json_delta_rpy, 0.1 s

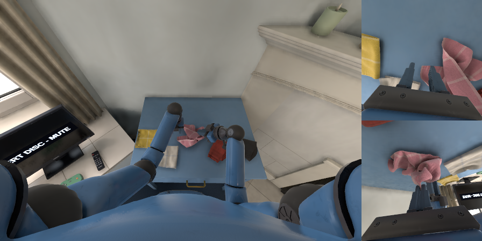R 473 -114 307, 41 58 -71, -82 57 -1, 2. L 523 30 232, 0 0 -100, 5 -100 0, 37. Base. Head 0 56. Camera 101 0 987, 56 0 -83, 0 -100 0

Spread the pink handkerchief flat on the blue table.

{"right": {"grip": 0.00}}
